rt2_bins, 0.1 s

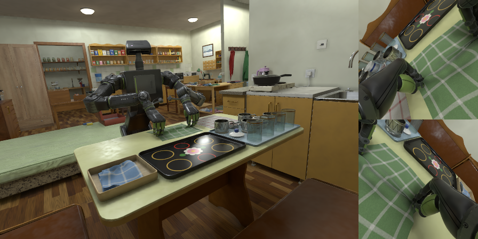R 532 -93 14, 1 -1 -100, 97 22 0, 0, tips 16 34 123, 22 47 124, 5 46 125, -13 47 122, -28 49 110. L 512 114 17, -1 0 -100, -100 7 1, 0, tips 16 -36 125, 23 -50 125, 5 -50 126, -12 -47 121, -28 -49 109. Base. Camera 1466 -481 328, -85 47 -23, 49 87 -7

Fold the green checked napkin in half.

0 129 128 133 128 127 128 255 128 128 128 128 128 128 128 128 128 128 128 128 128 128 128 128 128 133 128 126 128 255 128 128 128 128 128 128 128 128 128 128 128 128 128 128 128 128 128 128
